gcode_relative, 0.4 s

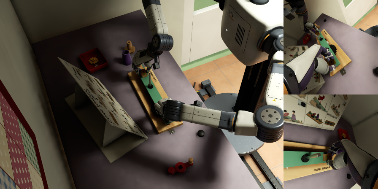R 524 -117 81, -12 -8 -99, 86 -51 -6, 18, tips 14 30 124, 24 64 125, 7 63 125, -10 42 56, -22 42 51. L 525 159 71, 1 0 -100, 14 99 0, 19, tips 16 -30 124, 23 -63 126, 6 -63 125, -10 -43 56, -22 -42 50. Base. Camera 866 853 1252, -19 -57 -80, -92 39 -6

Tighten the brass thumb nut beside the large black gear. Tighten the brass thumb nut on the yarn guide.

T1 G91 G1 X-0.7 Y0.1 Z0.7 A-0.3 B-0.2 C-18.8 S3.4
T2 G91 G1 X-0.4 Y0.0 Z0.0 A-0.5 B0.3 C-19.3 S3.6
T2 M100 (thumb) -0.3 0.4 0.9
